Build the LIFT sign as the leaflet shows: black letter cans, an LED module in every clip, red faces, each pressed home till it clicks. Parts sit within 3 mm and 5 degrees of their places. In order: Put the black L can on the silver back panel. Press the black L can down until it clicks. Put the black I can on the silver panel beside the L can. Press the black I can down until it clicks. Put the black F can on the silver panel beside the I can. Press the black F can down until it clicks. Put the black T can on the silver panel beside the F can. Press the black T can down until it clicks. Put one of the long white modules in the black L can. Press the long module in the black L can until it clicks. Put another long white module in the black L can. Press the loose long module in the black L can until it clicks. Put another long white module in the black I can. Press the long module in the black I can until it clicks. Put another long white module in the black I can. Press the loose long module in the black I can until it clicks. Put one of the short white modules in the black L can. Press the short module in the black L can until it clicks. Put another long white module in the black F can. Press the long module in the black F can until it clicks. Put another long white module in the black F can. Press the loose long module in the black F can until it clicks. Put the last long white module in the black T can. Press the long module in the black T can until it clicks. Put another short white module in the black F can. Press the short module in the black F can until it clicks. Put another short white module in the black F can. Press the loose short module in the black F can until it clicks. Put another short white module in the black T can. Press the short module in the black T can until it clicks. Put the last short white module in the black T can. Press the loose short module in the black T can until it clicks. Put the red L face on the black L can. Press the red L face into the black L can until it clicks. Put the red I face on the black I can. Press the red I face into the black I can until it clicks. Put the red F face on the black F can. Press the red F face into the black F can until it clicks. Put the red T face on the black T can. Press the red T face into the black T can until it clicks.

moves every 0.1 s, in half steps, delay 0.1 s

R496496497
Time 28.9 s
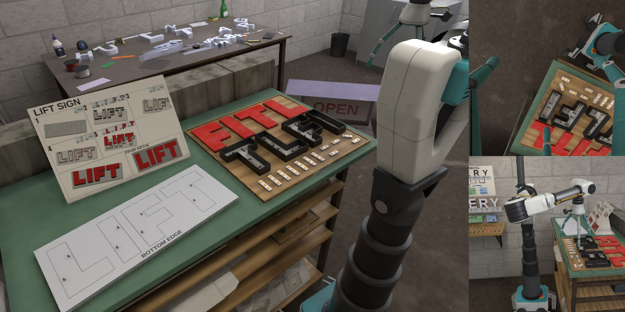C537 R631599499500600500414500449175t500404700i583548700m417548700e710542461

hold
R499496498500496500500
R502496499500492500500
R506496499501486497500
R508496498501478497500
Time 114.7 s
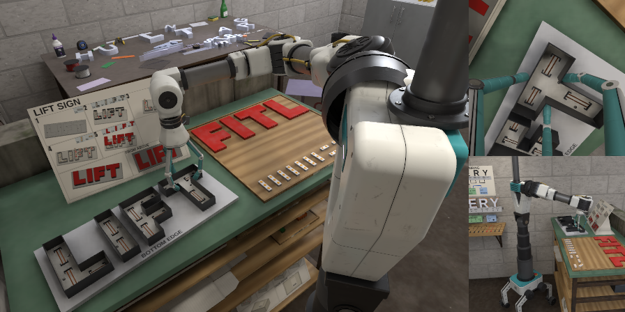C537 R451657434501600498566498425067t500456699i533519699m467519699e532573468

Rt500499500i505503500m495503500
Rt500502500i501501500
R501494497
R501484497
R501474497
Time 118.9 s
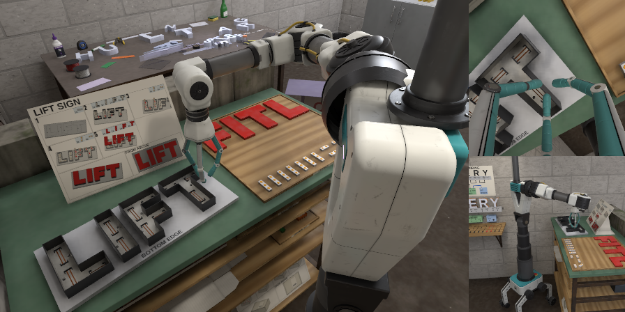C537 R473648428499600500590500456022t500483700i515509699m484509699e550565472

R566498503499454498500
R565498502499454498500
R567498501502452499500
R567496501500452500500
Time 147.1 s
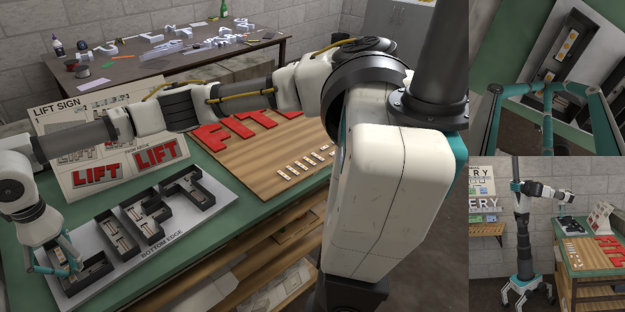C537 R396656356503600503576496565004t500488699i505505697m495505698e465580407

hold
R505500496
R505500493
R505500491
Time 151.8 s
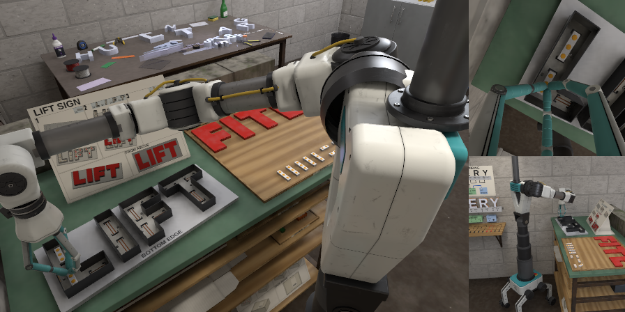C537 R397651355500600500576500566012t500487699i511506699m490506699e467578412

R585486552
R603496565
R614496569500502500500
R617496572
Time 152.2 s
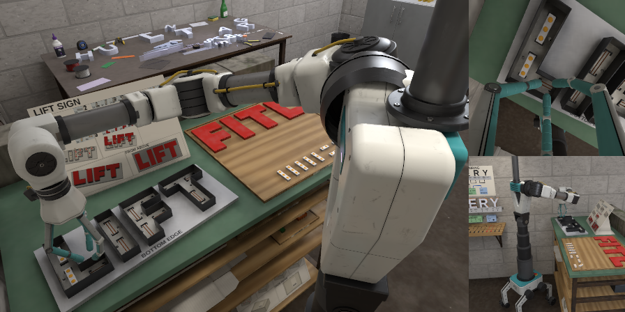C537 R411649365500600500576500565022t500483700i515509699m485509700e477580429

R619498571499504498500
R619498571
R617498572
R617498572501502497500
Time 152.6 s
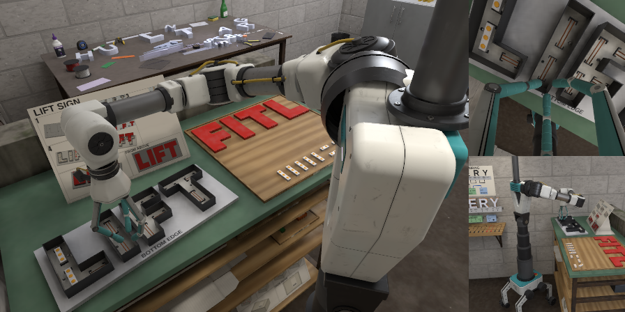C537 R431648378499600500577501563022t500483700i515509699m485509700e493581446

R617498572
R619498571501502497500
R619498571501502497500
R619498571
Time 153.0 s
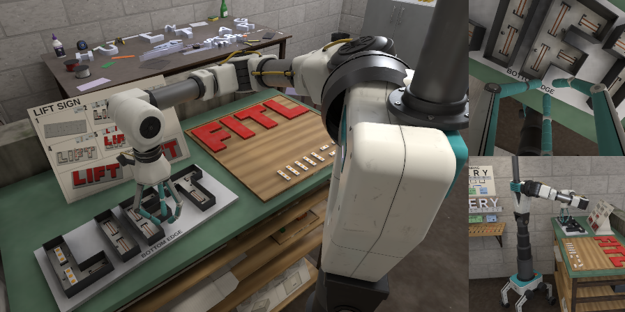C537 R451648391499600500578501563022t500483700i515509699m485509700e512578460

R617498572499502498500
R617498572499502498500
R617498572499504498500
R619498571
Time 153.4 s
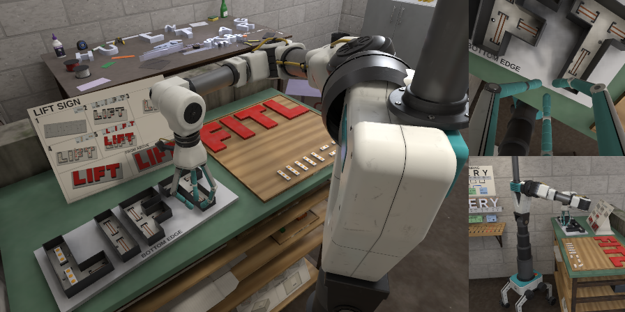C537 R471648404499600500579501562022t500483700i515509699m485509700e536572469

R617498572
R619498571502502499500
R617498572
R616496570
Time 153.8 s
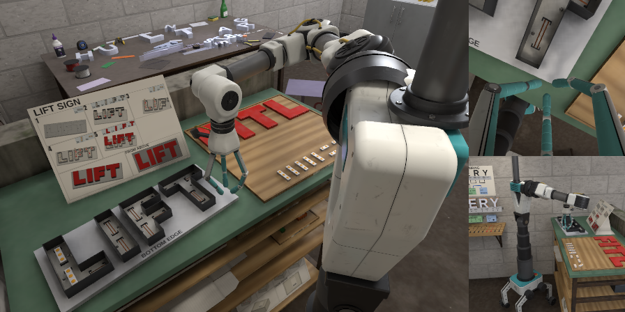C537 R492649417499600500580500560022t500483700i515509699m485509700e563559472

R616496570499502498500
R616498570
R617500572500504500500e639386439
R616504570e621396430
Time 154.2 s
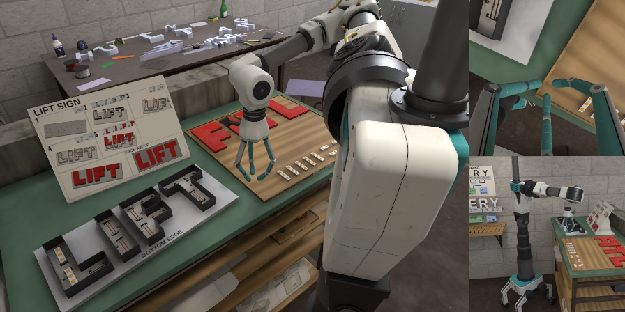C537 R512649430500600500580500559022t500483700i515509699m485509700e588540466

R610510566e604408430
R592522556500502500500e567434445
R569534542e539460466
R542536526
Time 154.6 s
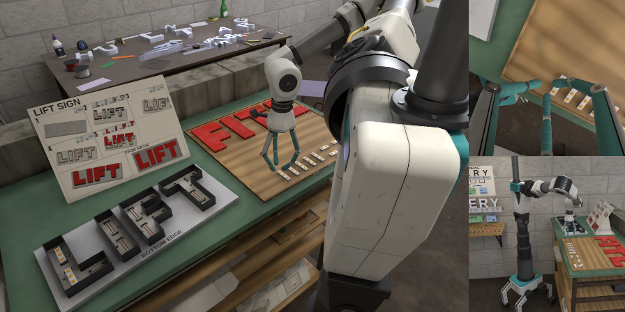C537 R530651441500600500581500558022t500483700i515509699m485509700e602527456

R521530512
R508518503
hold
hold
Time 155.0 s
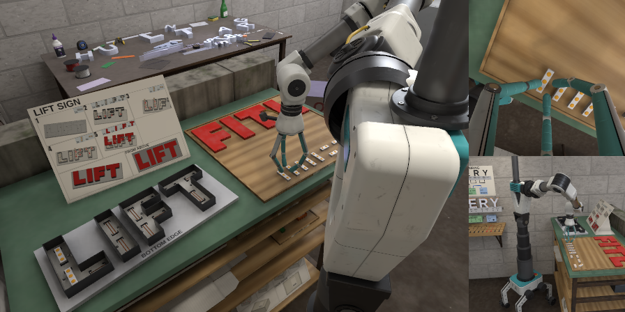C537 R534656444500600500581501558022t500483700i515509699m485509700e602527456

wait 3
R498498496
R496498497
hold
hold
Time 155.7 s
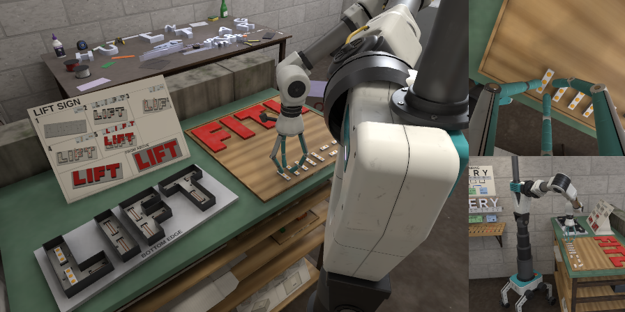C537 R533656444500600500581500558022t500483700i515509699m485509700e602527456

hold
hold
R500504496
R500508496
R501514497
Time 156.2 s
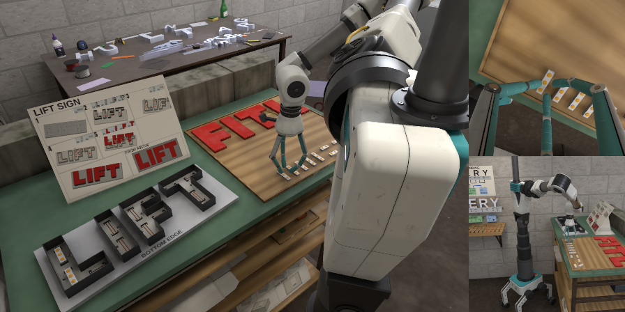C537 R533657444500600500581500558022t500483700i515509699m485509700e601528457

R499516498
R499516498
R498514496
R499510498
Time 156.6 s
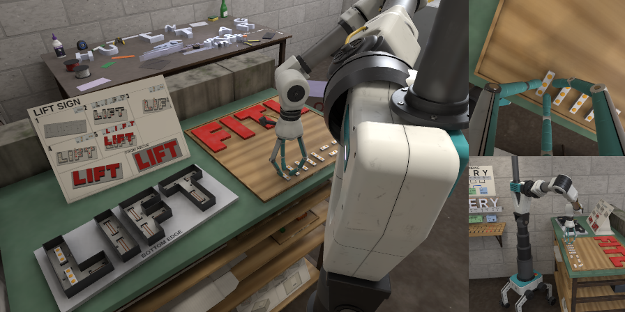C537 R533660444500600500581500558022t500483700i515509699m485509700e600529458

hold
R499502498
hold
Rt500506500i496498500m505497500
hold
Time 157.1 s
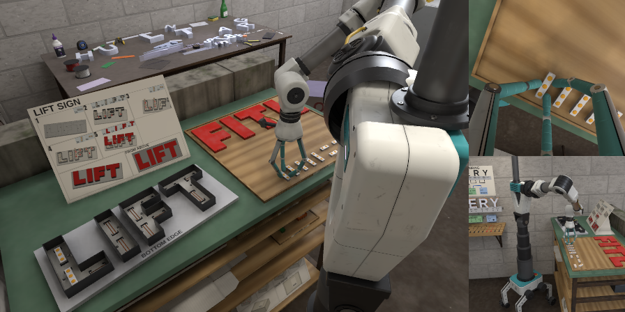C537 R533661444500600500581500558022t500483700i515509699m485509700e599530458

Rt500501500i496497500m505497500
Rt500500499i496497500m505497499
Rt500504499i499498500m503498499
Rt500509498i494496498m507495497
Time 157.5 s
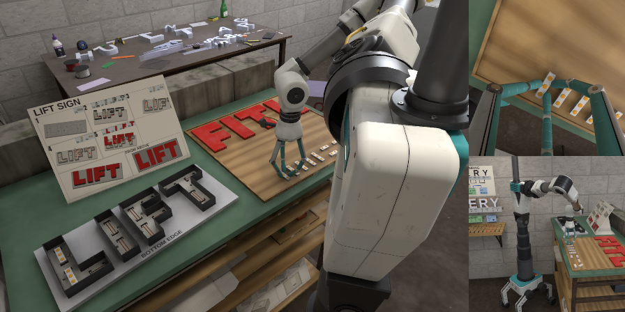C537 R533661444500600500581500558016t500484700i512507700m489507700e599530458

Rt500513496i489493495m512493495
Ri490493495m511493495
R501498497t500509497i495495497m506494497
R501496497i497495498
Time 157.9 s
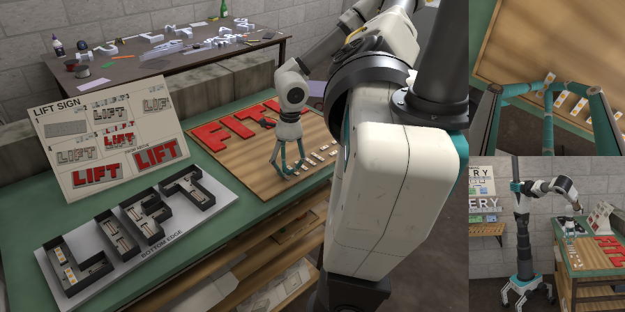C537 R533661444500600500581500558005t500490698i506506698m495506698e599530458

R501490497t500507498i496495498m504494498
R501482497i495495498m505494498
R501474497
R499470498
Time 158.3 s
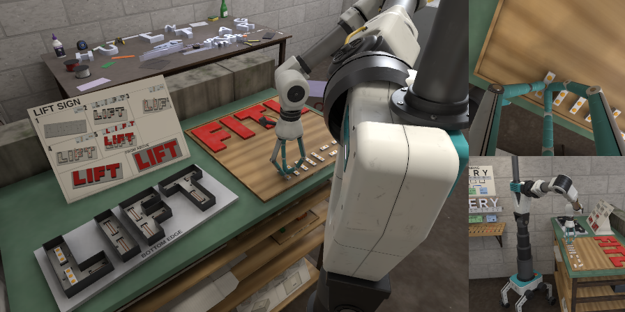C537 R534659444500600500581500558004t500489699i506506698m495506698e600528457

R498474496
hold
hold
hold
